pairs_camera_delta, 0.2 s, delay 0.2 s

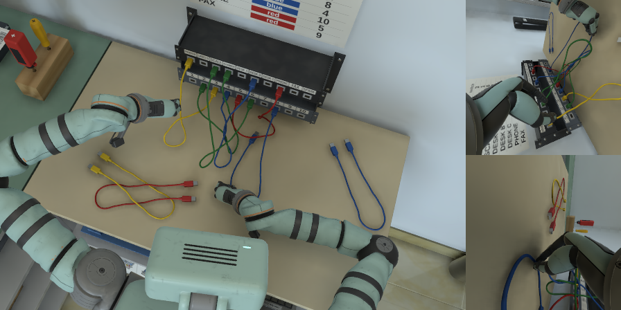R -9 90 1291, 14 -25 96, -97 -24 8, 0, tips 13 33 105, 14 43 106, 5 36 62. L -160 -124 1129, -2 -29 96, -100 -1 -2, 14, tips 13 -21 104, 13 -57 105, 6 -37 62. Base. Camera 1219, 3 -42 -91

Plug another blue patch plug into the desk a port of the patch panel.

R: position x=-26 y=+47 z=-21 rotation rx=-0.4 ry=+0.1 rz=-0.1 thumb thumb_x=+0 thumb_y=+8 thumb_z=-1 index index_x=+1 index_y=-6 index_z=-2 middle middle_x=+0 middle_y=+0 middle_z=+1 | L: position x=+0 y=+0 z=+0 grip=+1 thumb thumb_x=+0 thumb_y=+0 thumb_z=+0 index index_x=+0 index_y=+0 index_z=+0 middle middle_x=+0 middle_y=+0 middle_z=+0 | base forward=+0 left=+0 turn_left=+0.0
